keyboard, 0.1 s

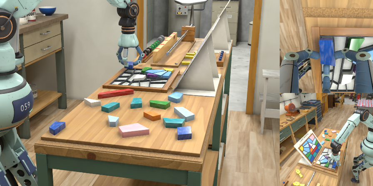R -51 469 1905, 0 100 0, 73 0 -68, 35, tips 0 -26 132, 25 14 133, -18 11 132. Base. Camera 519, 0 30 95, 100 0 0

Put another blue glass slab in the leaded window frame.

> f3 x15
